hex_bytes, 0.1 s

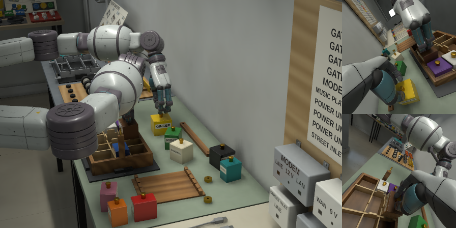R -169 728 1660, 1 100 3, -10 -3 99, 5, tips 21 44 153, 34 72 154, 8 68 154. L -57 753 1799, -1 100 0, -42 0 91, 31, tips 21 -32 153, 34 -83 154, 9 -84 154. Base. Camera 1708, -1 40 92, 100 2 0

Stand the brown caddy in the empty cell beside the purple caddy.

800800800800800800FFF800800800800800800800800800800800800800800800BD4800800800800800800800800800800800800
